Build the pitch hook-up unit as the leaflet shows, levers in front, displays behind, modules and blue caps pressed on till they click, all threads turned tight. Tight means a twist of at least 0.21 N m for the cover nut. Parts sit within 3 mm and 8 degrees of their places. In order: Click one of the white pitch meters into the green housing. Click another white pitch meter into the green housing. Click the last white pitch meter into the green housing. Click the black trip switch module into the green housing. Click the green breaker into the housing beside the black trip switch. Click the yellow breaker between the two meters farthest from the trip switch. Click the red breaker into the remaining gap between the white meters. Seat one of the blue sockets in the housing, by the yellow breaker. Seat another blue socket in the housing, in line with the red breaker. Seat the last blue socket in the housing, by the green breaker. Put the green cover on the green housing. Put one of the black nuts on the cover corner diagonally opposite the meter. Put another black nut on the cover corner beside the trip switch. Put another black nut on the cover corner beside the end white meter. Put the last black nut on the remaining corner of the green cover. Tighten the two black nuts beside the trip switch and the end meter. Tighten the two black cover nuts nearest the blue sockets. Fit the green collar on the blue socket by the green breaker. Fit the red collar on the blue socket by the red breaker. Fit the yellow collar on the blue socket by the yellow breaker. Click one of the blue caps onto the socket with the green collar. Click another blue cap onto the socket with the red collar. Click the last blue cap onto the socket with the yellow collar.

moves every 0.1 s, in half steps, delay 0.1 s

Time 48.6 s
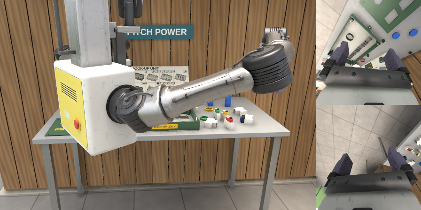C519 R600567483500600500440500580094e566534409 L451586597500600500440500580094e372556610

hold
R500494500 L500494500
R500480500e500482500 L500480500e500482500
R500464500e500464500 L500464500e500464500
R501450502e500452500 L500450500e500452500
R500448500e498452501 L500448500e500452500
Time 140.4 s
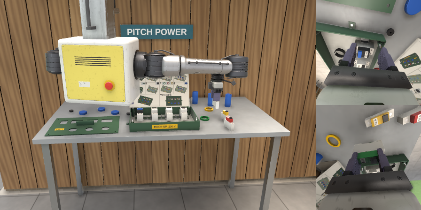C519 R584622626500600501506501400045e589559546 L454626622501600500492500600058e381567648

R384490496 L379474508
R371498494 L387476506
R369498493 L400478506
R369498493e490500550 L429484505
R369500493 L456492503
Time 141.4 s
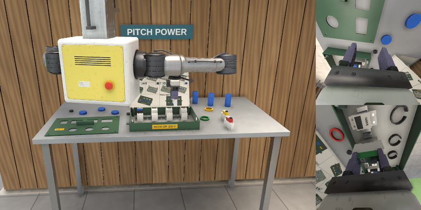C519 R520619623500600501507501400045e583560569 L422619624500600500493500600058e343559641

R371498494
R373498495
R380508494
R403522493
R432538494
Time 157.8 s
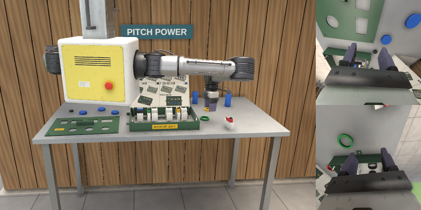C519 R580631599500600500521500402061e589557523 L422619624500600500492500600058e343558641

R602506450500492500500
R584508460500494500500e491498465
R561512470500496500500e493502480
R534514484502496499500e496502493
R513512494e496502498
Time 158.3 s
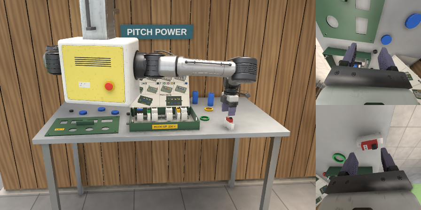C519 R598633590499600500526500404061e588556515 L422619624500600500492500600058e343559641

hold
R500502500
hold
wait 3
R500510500
R499520498499500498500
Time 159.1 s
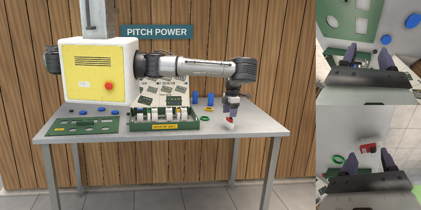C519 R599634590500600501527501404061e588556515 L422619624500600500492500600058e343558641

R499534498
R498542501
R500538500
R500526500
hold
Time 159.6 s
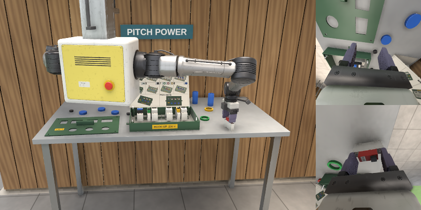C519 R599643590500600500527500404061e589557519 L422619624500600500492500600058e343558641

R500504500
R500500500
R500500500500502500460
R500500500498502501460
R500500500500500500460
R500500500500500500460
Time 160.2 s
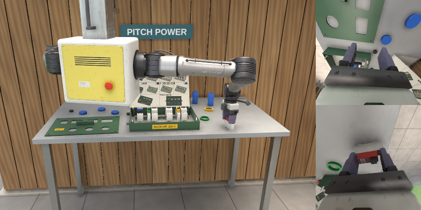C519 R599644590500600499526500403053e589558519 L422619624500600500492500600058e343558641

R500500500500500500460
R500500500500500500490
R500500500500500500490
R500500500500500500490
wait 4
R500490500
R500476500
R498452501
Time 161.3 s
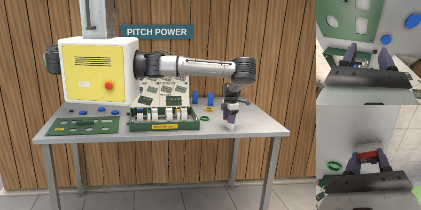C519 R599643590500600500526500404045e589557519 L422619624500600500492500600058e343558641

R494434502
R474430509500502500500
R449440517
R418456530500504500500
R395470537498506501500
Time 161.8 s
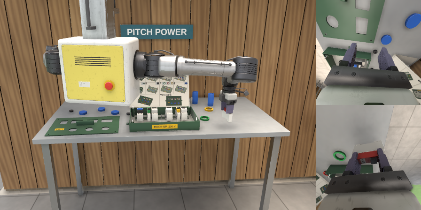C519 R594629591501600500526500403045e588556514 L422619624500600500492500600058e343558641

R379478543498508501500
R377480544500508500500
R377482544500506500500
R374482544500506500500
R374482544500508503500e503502597
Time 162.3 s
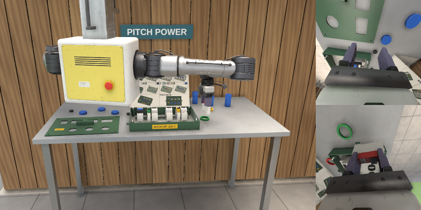C519 R564622602501600500520500402045e590557527 L422619624500600500492500600058e343558641

R374482544500508503500e495496609
R376480545500508500500
R376480542500506500500
R376480542500506500500
R376482542501508502500
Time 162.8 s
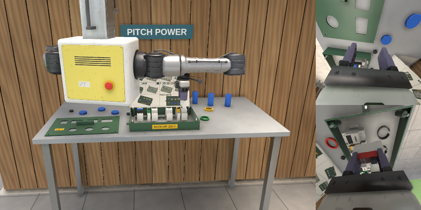C519 R529617614501600500513500401045e586558562 L422619624500600500492500600058e344558641

R389494539
R405508533500506500500e452504601
R434534522
R463556513
R485568504
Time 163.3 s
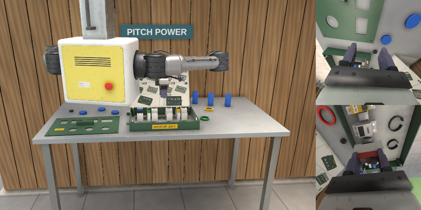C519 R506618622501600500508500400045e576559583 L422619624500600500492500600058e343559641

R496564501
R500546500
R502528499501500502500
R503512500
R502506499
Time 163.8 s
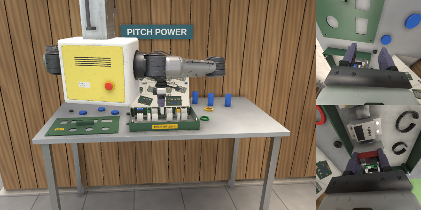C519 R504632623500600500508500400045e574567585 L422619624500600500492500600058e343559641

hold
hold
hold
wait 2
R501502502
R504506502
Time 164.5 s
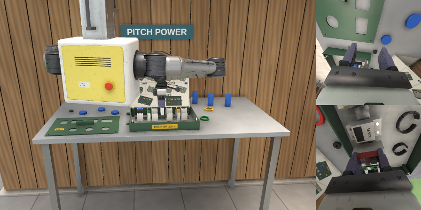C519 R504633623500600500508500400045e574567585 L422619624500600500492500600058e343559641

R508512501
R511516501500502500500
R511522501
R508528501
R503532500
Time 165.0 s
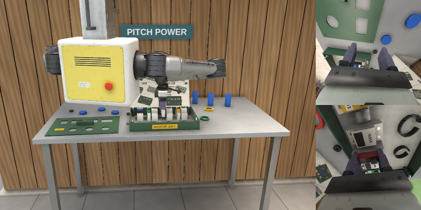C519 R506636623500600500507500400045e574569584 L422619624500600500492500600058e343559641

R501532502
R500528500
R501520502
R501512502
R501506502
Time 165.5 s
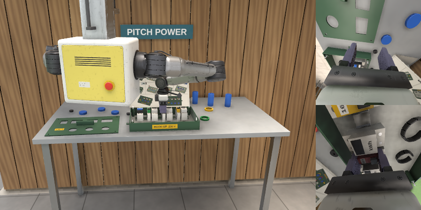C519 R506642623500600500507500400045e574572584 L422619624500600500493500600058e343558641

R501500502
R501494502
hold
hold
R501494502500500500513
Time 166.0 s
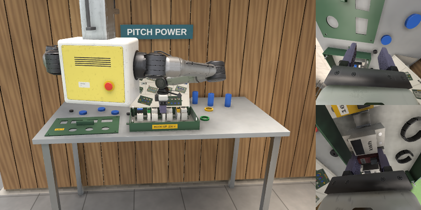C519 R506642623500600500507500400045e574572584 L422619624500600500492500600058e343559641

hold
hold
hold
hold
hold
R500500500 L497500500
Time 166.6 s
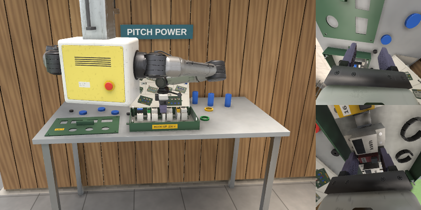C519 R506641623500600500507500400058e574571584 L422619624500600500492500600058e343559641

R500492500 L486500502
R500480500 L465500506
R497458500e506470500 L432500510
R497438500 L404500513
R498416501 L381500517
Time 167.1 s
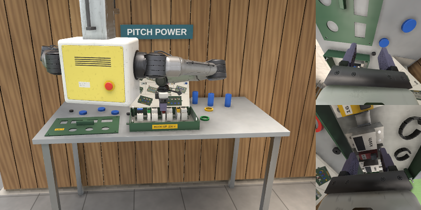C519 R506637623500600500507500400058e575569584 L415619625500600500493500600058e335558637

R500402500 L371500515
R500386500 L367500513
R500382500 L368500512
R500380500 L369500503
R500382500e502440496 L367500492
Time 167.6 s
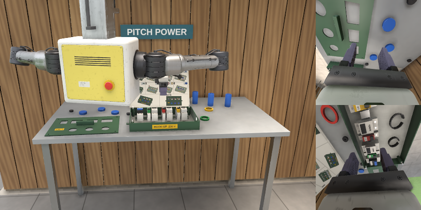C519 R506611623500600500507500400058e577556582 L383619629501600500493500600058e304557610

R500390500e500444497 L367500476
R500406500e497452500 L371500468e447500345
R500432500 L371500465500500503500e462506344
R500460500 L372502464
R500480500 L379500466
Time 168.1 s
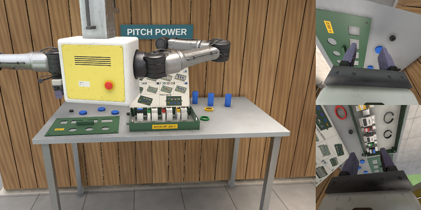C519 R506584623500600500507500400058e576543582 L345619622500600500493500600058e287557563

L392500468
L421498478e505504425
L451500486
L478500495
hold
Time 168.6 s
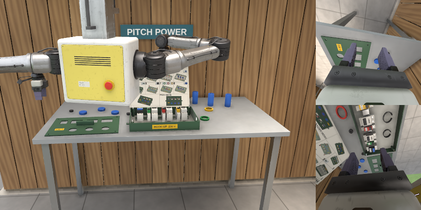C519 R506582623500600500507500400058e576543582 L325619616500600500493500600058e287558545

hold
hold
hold
hold
B503501500
B510503500
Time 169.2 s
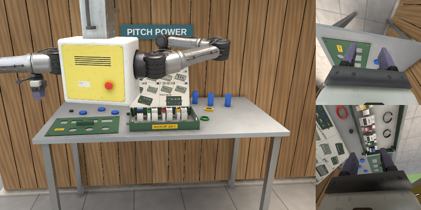C519 R506583623500600500507500400058e576543582 L324619616500600500493500600058e287558545

B521506500
R500498506 B532508500
B542511500
B551513500
B558515501
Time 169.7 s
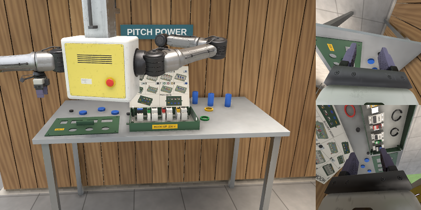C519 R505583638500600500507500400058e575543594 L323619631500600500493500600058e286558557

B563516501
B566517501
B568517500
B567517500
B564517500
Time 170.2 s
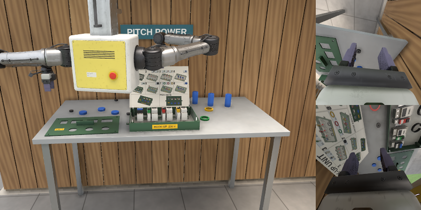C519 R502583673500600500507500400058e573543628 L320619665500600500492500600058e284558590

B560516501
B553513501
B545511500
B536509500
B526507500
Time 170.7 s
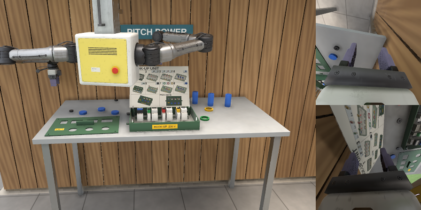C519 R500582702500600500507500400058e570543659 L318619694500600500492500600058e282558620

B514504500
hold
hold
hold
hold
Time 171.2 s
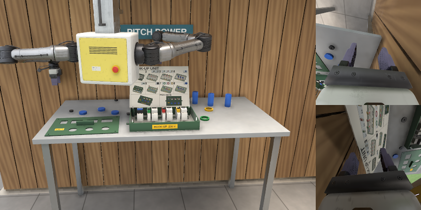C519 R500583707500600500507500400058e570543666 L317619699500600500492500600058e281558628

hold
hold
hold
R514500498500502500500
R533500496
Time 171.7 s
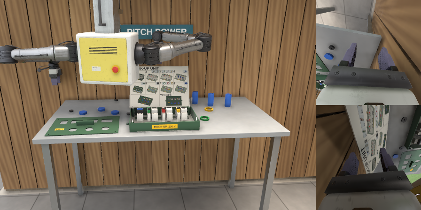C519 R500583707500600500507500400058e570543666 L317619699500600500492500600058e281558628

R566502488500506500500
R594502484500508500500
R615502481500510500500
R625502478500510500500
R628502478500512500500
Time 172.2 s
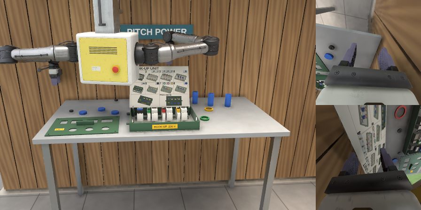C519 R521583704500600500501500400058e578546649 L317619699500600500492500600058e281558628

R629502479499512498500
R629502479499512498500
R631502478502512499500
R631502478502512499500
R631502478500510500500
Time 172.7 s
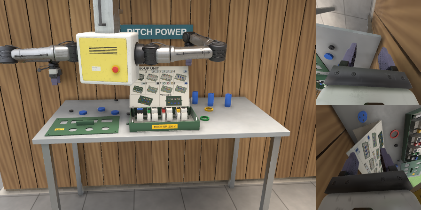C519 R555583698500600500490500400058e583551624 L317619699500600500492500600058e281558628

R631502481499510498500
R631500481500512497500
R631502481500512497500
R629502479500512500500
R631502481500512500500
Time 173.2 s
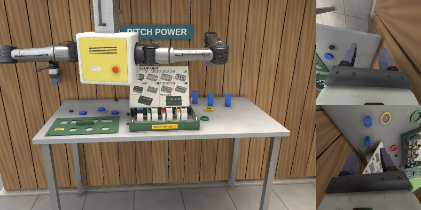C519 R588584692500600500480500402058e583553612 L317619699500600500492500600058e281558628

R631502481502512499500
R619510483500510497500
R605520484500510497500
R573542490
R546562495
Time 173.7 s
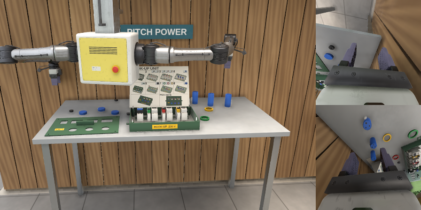C519 R620588686500600500471500404058e583553614 L317619699500600500492500600058e281558628

R518580500500502500500
R505590503
R500594503
R498594501
R500592500e501506510 Le498500501
